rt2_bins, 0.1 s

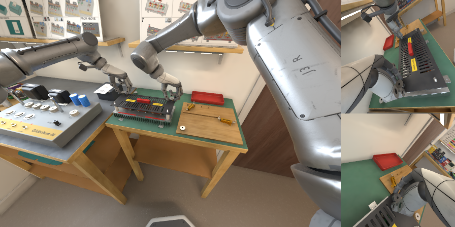R 634 -51 98, 0 0 -100, 7 -100 0, 22, tips 16 33 135, 26 71 135, 7 71 136, -11 43 71. L 719 212 99, 0 -1 -100, -7 100 -1, 21, tips 16 -34 135, 26 -71 135, 7 -70 135, -10 -43 71. Base. Head -5 41. Camera 142 -6 421, 75 -6 -65, -8 -100 0

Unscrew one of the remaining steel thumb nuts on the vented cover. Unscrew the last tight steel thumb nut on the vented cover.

0 128 128 128 128 128 128 226 128 132 126 128 124 127 128 125 127 128 128 127 128 128 128 128 128 128 247 129 123 127 128 131 127 128 131 127 128 128 127 128 128 128 128 128
